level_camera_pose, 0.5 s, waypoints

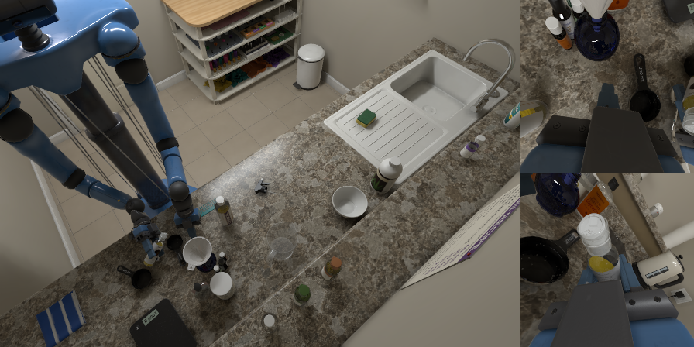R -466 1142 325, 50 17 -85, -33 -86 -37, 41. L -325 1155 392, 12 83 -55, -98 0 -22, 0. Base. Camera 1215, -4 86 52, 100 4 0
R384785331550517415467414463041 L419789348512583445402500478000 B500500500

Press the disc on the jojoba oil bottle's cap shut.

R383786330550518415478408468040 L419789348513583445402501478001
